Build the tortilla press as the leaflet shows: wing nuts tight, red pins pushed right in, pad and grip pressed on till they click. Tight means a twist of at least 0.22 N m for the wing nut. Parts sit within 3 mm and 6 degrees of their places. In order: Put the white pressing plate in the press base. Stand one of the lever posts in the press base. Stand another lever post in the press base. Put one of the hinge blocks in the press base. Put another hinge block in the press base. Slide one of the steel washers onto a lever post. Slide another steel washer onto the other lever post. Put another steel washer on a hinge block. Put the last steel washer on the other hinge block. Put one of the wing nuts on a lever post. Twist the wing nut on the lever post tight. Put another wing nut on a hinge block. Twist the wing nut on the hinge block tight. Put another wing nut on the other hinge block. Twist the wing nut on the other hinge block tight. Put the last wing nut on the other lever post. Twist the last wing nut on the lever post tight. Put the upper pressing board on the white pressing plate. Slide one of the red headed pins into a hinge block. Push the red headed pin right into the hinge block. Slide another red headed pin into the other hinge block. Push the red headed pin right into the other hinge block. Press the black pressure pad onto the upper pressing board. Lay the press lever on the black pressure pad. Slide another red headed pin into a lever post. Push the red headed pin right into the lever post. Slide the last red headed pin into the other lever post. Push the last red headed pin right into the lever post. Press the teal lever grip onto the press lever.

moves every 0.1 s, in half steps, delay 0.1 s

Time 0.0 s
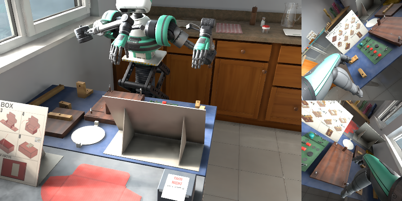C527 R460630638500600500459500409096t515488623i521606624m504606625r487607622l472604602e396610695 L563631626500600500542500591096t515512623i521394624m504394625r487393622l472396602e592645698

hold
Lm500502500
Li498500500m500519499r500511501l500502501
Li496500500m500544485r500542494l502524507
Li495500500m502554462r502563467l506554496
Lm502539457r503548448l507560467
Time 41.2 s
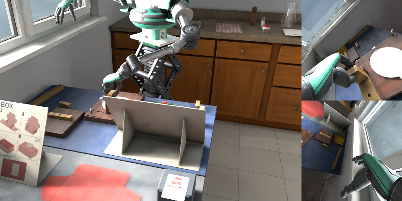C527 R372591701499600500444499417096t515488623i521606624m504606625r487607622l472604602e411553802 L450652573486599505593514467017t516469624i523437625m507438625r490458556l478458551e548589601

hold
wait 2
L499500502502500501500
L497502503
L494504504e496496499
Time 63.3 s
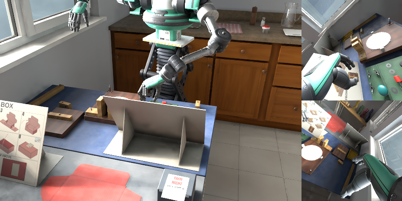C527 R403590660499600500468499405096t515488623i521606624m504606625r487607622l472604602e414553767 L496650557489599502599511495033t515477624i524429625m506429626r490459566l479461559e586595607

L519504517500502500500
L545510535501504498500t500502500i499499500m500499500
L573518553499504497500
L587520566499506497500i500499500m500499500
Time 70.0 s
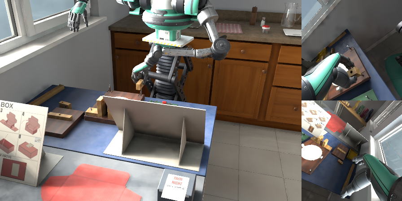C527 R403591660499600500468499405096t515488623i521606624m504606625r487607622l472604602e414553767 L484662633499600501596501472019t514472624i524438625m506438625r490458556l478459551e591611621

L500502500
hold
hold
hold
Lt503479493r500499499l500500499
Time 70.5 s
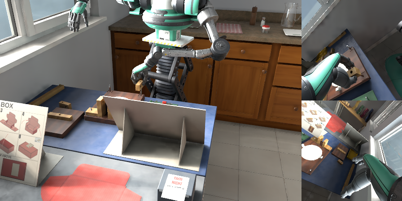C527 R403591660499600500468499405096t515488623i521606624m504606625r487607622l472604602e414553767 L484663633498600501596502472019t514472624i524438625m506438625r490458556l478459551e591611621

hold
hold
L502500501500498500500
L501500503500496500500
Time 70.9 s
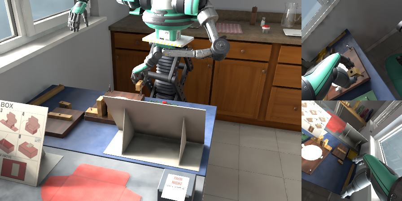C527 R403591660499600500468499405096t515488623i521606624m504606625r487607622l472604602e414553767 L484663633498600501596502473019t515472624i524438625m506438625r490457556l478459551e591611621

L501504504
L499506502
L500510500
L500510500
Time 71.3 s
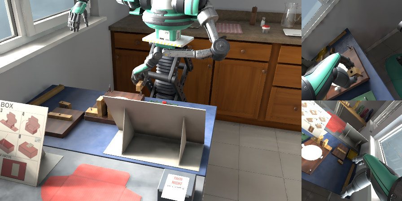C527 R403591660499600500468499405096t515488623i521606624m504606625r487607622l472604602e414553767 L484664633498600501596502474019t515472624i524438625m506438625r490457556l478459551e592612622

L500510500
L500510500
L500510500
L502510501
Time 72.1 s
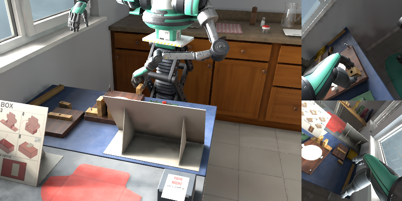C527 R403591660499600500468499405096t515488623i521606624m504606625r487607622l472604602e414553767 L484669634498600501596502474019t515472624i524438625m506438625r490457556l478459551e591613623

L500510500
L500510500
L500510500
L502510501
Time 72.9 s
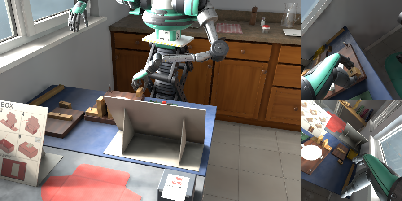C527 R403591660499600500468499405096t515488623i521606624m504606625r487607622l472604602e414553767 L484674634498600501597502474019t515472624i524438625m506438625r490457556l478459551e591614624

L500508500
L500510500
L500510500
L499510502
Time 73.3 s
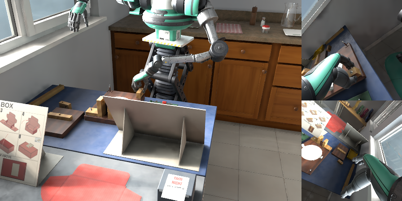C527 R403591660499600500468499405096t515488623i521606624m504606625r487607622l472604602e414553767 L484676634498600501597502474019t515472624i524438625m506438625r490457556l478459551e591615625

L499508502
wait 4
Lt503480494i498511496m500509497
hold
hold
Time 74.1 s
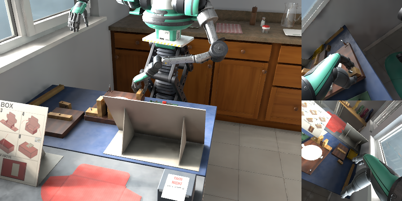C527 R403591660499600500468499405096t515488623i521606624m504606625r487607622l472604602e414553767 L483677634498600501597502474019t515472624i524438625m507438625r490457556l478459551e590615625

Lt501489497i499505498m499505498
Lt500499500i500499500m499500500
Lt500501500m500499500
Lt500501500i500499500m500498500
Lt500502500i500498500m500498500
Lt500502500i500497500m500497500
Lt500503500i500496500m500497500
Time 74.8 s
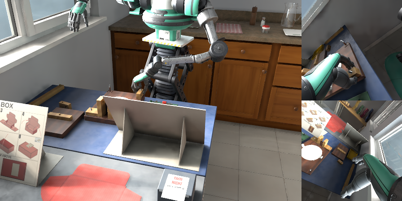C527 R403591660499600500468499405096t515488623i521606624m504606625r487607622l472604602e414553767 L484677634498600501597502474024t514475624i524436625m506435626r490457556l478459551e590615625

Lt500501500i500496500m500497500r500501502l500501501
Lt501500500r500502506l501502505
Lr500501504l501501504
Lt501502500i500497500m500496500r500503504l501501506
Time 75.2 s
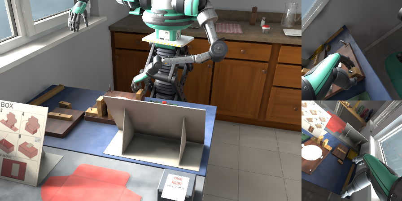C527 R403591660499600500468499405096t515488623i521606624m504606625r487607622l472604602e414553767 L484677634498600501597502474030t515476624i524431625m506432626r490459559l478460554e590615625

Lt500502500r500501505
Ll500501504
Lr500499503l500500502
hold
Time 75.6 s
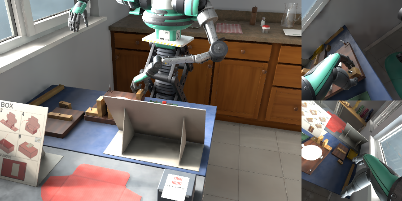C527 R403591660499600500468499405096t515488623i521606624m504606625r487607622l472604602e414553767 L483677634498600501597502474035t515478624i524429625m506428626r490460565l479461559e590615625

hold
L503488499501498498500
L504466495
L513440486500492500500
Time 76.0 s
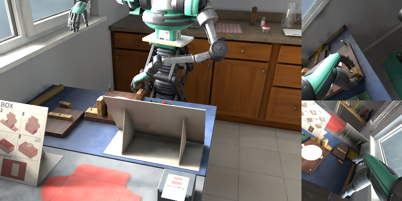C527 R403591660499600500468499405096t515488623i521606624m504606625r487607622l472604602e414553767 L484674633499600501597501475035t515478624i524429625m506428626r490460566l479461560e591614624

L528420474500484500500
L546416459500476500500
L559424444500470500500
L569438435500464500500
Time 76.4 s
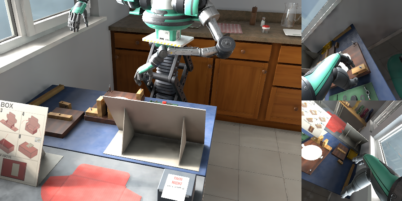C527 R403591660499600500468499405096t515488623i521606624m504606625r487607622l472604602e414553767 L493657625498600501600502491035t515478624i524429625m506428626r490460566l479461560e602606622

L575448429503462499500
L579456426503460499500
L581462424500458500500
L581466426498458499500
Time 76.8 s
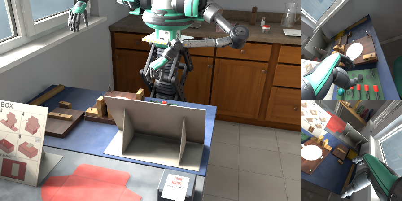C527 R403591660499600500468499405096t515488623i521606624m504606625r487607622l472604602e414553767 L510648609498600501598501521035t515478624i524429625m506428626r490460566l479461560e618590623

L581466424501458498500
L581466424501458498500
L581466424500458500500
L579468426500458500500
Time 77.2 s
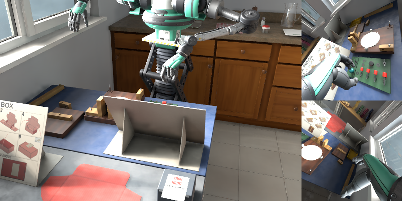C527 R403591660499600500468499405096t515488623i521606624m504606625r487607622l472604602e414553767 L527641593499600502587500550035t515478624i524429625m506428626r490460566l479461560e628569627

L577468425501460498500
L568480437501466498500
L550496454498474499500
L531508473498484499500
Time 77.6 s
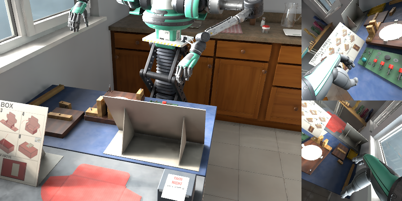C527 R403591660499600500468499405096t515488623i521606624m504606625r487607622l472604602e414553767 L541637580499600502571499570035t515478624i524429625m506428626r490460566l479461560e630556630

L515512488
L504508495500498500500
L500504500
hold
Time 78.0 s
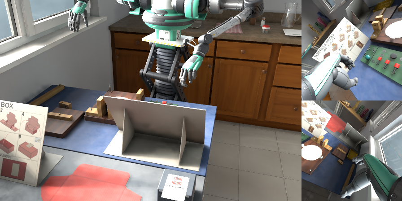C527 R403591660499600500468499405096t515488623i521606624m504606625r487607622l472604602e414553767 L543639578499600502569499573035t515478624i524429625m506428626r490460566l479461560e630556630

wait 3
Ri501500500r500492501l500499501
Ri502500500m501500500r500462496l502480507
Rm502500500r502438471l505448498
Ri502500500m502500500r502449450l507439471
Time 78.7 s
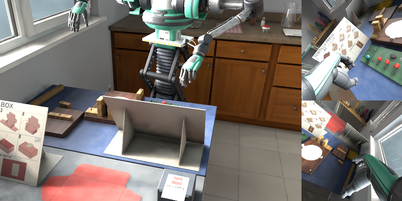C527 R403591660499600500468499405096t515488623i523605624m505606625r487578620l473590608e414553767 L543639578499600502569499573035t515478624i524429625m506428626r490460566l479461560e630556630

Rr503477453l505462452
Rl502489465
Rl500501484
Rr500500498
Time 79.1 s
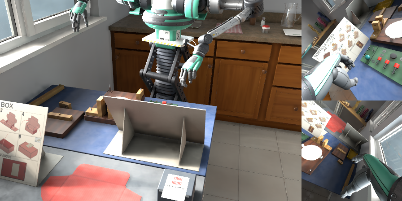C527 R403591660499600500468499405096t515488623i524605624m506606625r490540568l479538563e414553767 L543639578499600502569499573035t515478624i524429625m506428626r490460566l479461560e630556630

Rr500500499
R501498498499502497500l500500499
R500498494496506494500
R499496489493510491500
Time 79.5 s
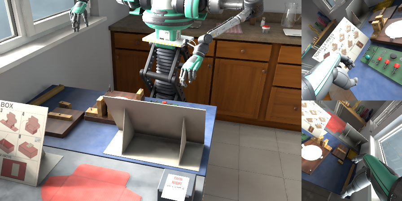C527 R403590659501600499467499406096t515488623i524605624m506606625r490540566l478539560e414553767 L543639578499600502569499573035t515478624i524429625m506428626r490460566l479461560e630556630

R499496485491514489500
R496494480488518485500
R496492475486520480500
R495490471483524475500
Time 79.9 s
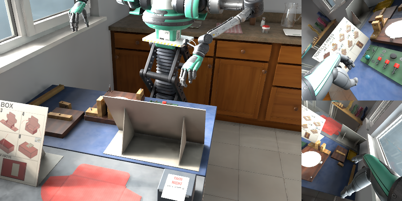C527 R403589655510599491456496410096t515488623i524605624m506606625r490540566l478539560e413554766 L543639578499600502569499573035t515478624i524429625m506428626r490460566l479461560e630556630

R495488466480528472500
R493486464477532469500
R490482461475534464500
R487478459472536459500
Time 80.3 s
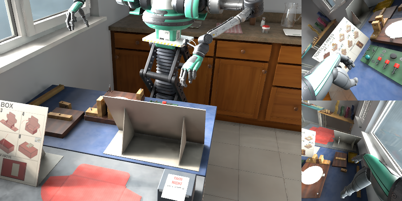C527 R402586647528592472437495423096t515488623i524605624m506606625r490540566l478539560e412556764 L543639578499600502569499573035t515478624i524429625m506428626r490460566l479461560e630556630

R483476458471540454500
R480474459471540450500
R476472458468542445500
R469470460468542440500
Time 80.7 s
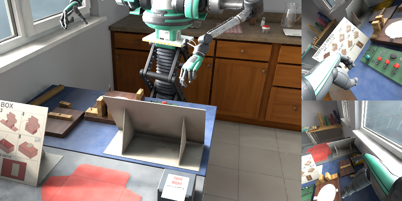C527 R399580637545570444418508444096t515488623i524605624m506606625r490540566l478539560e410558762 L543639578499600502569499573035t515478624i524429625m506428626r490460566l479461560e630556630

R465468460467542438500
R465466460464542428500
R489466454457532409500
R523466451458514403500
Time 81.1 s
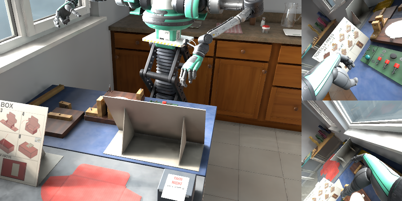C527 R393571627549526417416541463096t515488623i524605624m506606625r490540566l478539560e408561758 L543639578499600502569499573035t515478624i524429625m506428626r490460566l479461560e630556630

R542466453462502408500
R536466457466498414500
R524468462470500416500
R510474465473504414500
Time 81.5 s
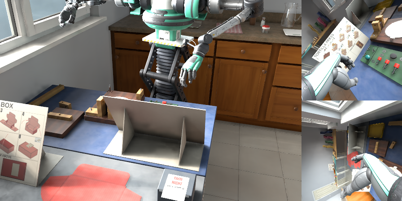C527 R400562617545468416457575449096t515488623i524605624m506606625r490540566l478539560e406567752 L543639578499600502569499573035t515478624i524429625m506428626r490460566l479461560e630556630

R498482468477508414500
R488494468481510413500e495532471
R475504468485514410500e495526471
R449504470485522404500
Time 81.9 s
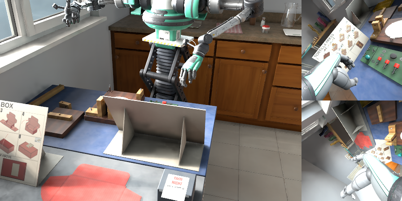C527 R397558610507437422505578438096t515488623i524605624m506606625r490540566l478539560e405574746 L543639578499600502569499573035t515478624i524429625m506428626r490460566l479461560e630556630

R412500474485532391500
R386506482482540380500
R388522489483542378500e497520454
R407544493487542379500
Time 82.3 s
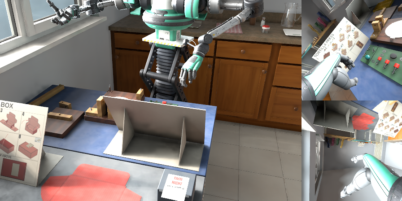C527 R375560605440452436543548423096t515488623i524605624m506606625r490540566l478539560e404578736 L543639578499600502569499573035t515478624i524429625m506428626r490460566l479461560e630556630

R432564495490538382500
R457576496490538382500
R473582499490540382500e504514453
R486578504491544387500e504508453
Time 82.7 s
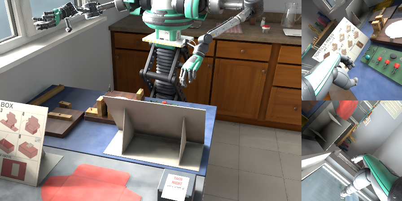C527 R360577605410520461540501409096t515488623i524605624m506606625r490540566l478539560e404582726 L543639578499600502569499573035t515478624i524429625m506428626r490460566l479461560e630556630

R497568508493546398500e505506455
R511562506495544409500e506508458
R520552505496542420500e505504461
R526544505500538428500e505502466
